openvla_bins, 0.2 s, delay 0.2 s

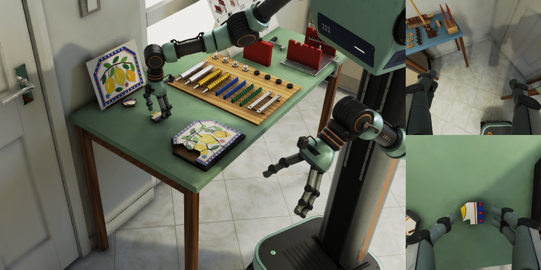R -171 -87 1849, -2 78 63, 70 46 -55, 61, tips 0 -39 146, 12 39 147, -12 38 147. L 193 131 1167, -64 75 17, -41 -52 75, 126, tips 0 75 145, 12 -74 147, -12 -74 147. Base. Camera 1130, 2 -78 -63

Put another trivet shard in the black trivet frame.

128 129 129 128 128 128 93 128 130 128 128 126 128 128 126 128 128 128 128 128 128 128 255 128 128 128 128 128 128 128 128 128 128 128 128
